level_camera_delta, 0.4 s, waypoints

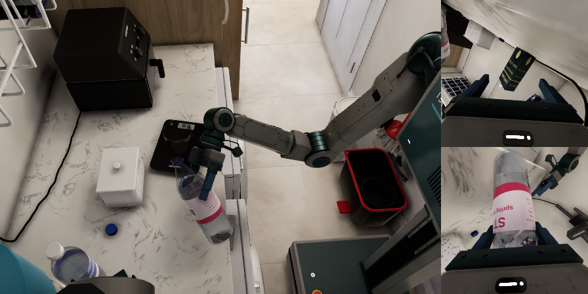R -79 825 441, -31 46 -83, 53 -64 -56, 83. L -73 915 118, -88 7 48, -40 43 -81, 110. Camera 987, -1 81 58, 100 1 0

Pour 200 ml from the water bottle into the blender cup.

R487511550477528483490 L501499500500500500500
